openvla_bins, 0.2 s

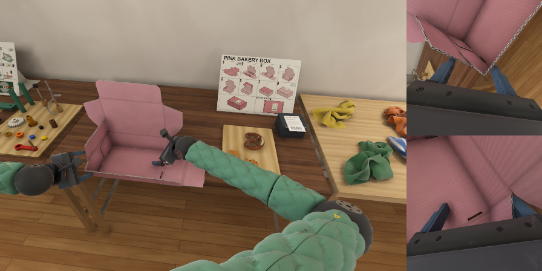R -179 72 963, -58 13 80, 44 -78 45, 109. L -438 106 820, 15 -8 98, 23 97 4, 76. Base. Camera 1528, 3 -73 -68

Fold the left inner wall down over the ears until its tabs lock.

128 128 128 128 128 128 254 131 124 127 151 119 139 203 128 128 128
